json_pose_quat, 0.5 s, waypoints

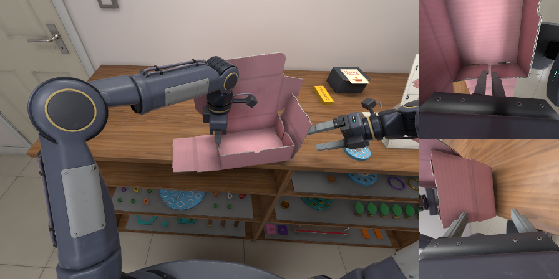R 481 -286 95, 20 77 -61, 9 -63 -77, 92. L 491 8 71, 2 -1 -100, -100 -1 -2, 11. Base. Camera 49 4 548, 67 5 -74, 7 -100 0
{"right": {"position": [0.481, -0.286, 0.095], "rotation": [0.429, -0.896, 0.003, -0.112], "gripper": 0.092}, "left": {"position": [0.491, 0.008, 0.071], "rotation": [0.005, -0.709, 0.705, -0.009], "gripper": 0.011}, "base": [0.000, 0.000, 0.000]}

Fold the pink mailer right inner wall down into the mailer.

{"right": {"position": [0.505, -0.220, 0.086], "rotation": [0.480, -0.877, 0.006, -0.019], "gripper": 0.082}, "left": {"position": [0.490, 0.008, 0.057], "rotation": [-0.001, -0.708, 0.706, -0.001], "gripper": 0.013}}
